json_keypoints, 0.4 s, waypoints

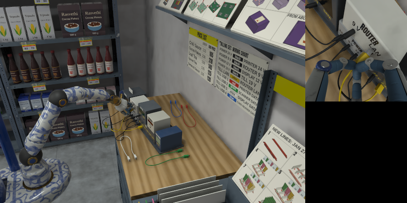R 693 220 950, 59 29 -75, 43 -90 -2, 1, tips 0 -9 136, 8 3 129, -6 5 137. Base. Camera 225 -1184 1790, 37 80 -46, 90 -43 -2
{"arm": {"points": [622.6, 184.7, 1040.6, 689.0, 229.0, 950.4, 697.7, 210.4, 950.0], "thumb": [0.0, -8.5, 135.9], "index": [7.6, 3.4, 128.6], "middle": [-5.7, 5.5, 136.8]}, "base": [0.0, 0.0, 0.000]}

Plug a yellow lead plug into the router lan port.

{"arm": {"points": [628.6, 184.0, 1040.4, 695.4, 228.0, 950.3, 703.9, 209.9, 950.1], "thumb": [0.0, 1.9, 128.0], "index": [4.0, 2.4, 127.3], "middle": [9.6, -5.6, 124.4]}, "base": [-0.3, -0.1, 0.000]}
